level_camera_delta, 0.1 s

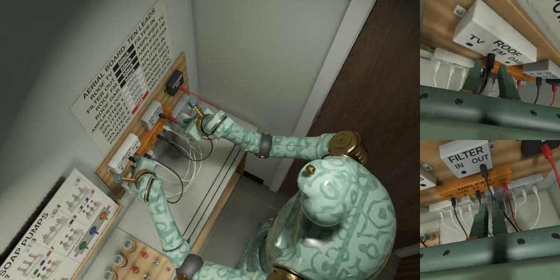R -111 1167 598, -59 71 39, 55 -1 84, 8. L -281 1186 457, -42 63 66, 43 -50 75, 28. Base. Camera 1593, -2 91 42, 100 2 0

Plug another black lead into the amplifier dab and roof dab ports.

R515499526500503500501 L517490479500499501481 B500500500
